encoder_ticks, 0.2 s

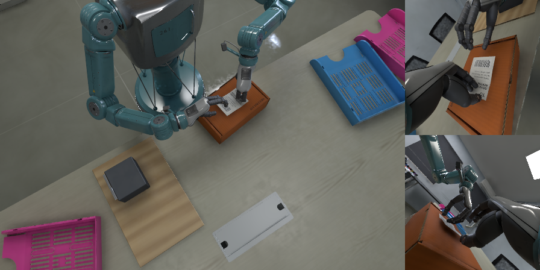R joints 33 33 -21 107 109 -48 -68, 519 -74 879, 31 74 -60, 11 60 79, 47, tips 16 16 124, 21 77 125, 4 78 125. L joints 79 30 -67 114 54 -80 36, 508 44 845, -5 4 -100, -77 64 7, 17, tips 15 -31 124, 21 -62 125, 3 -64 125. Torso joints 182. Base. Camera 798 -385 1744, -26 22 -94, 64 77 0
2422,2420,1813,3261,3289,1507,1276,47,16,16,124,21,77,125,4,78,125,2945,2391,1289,3344,2663,1136,2453,17,15,-31,124,21,-62,125,3,-64,125,182,0,0,2048

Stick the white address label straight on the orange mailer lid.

2466,2471,1833,3203,3347,1388,1268,47,15,15,124,22,77,125,4,78,125,2941,2391,1282,3338,2661,1135,2449,19,15,-31,124,22,-68,127,4,-64,125,182,0,0,2048
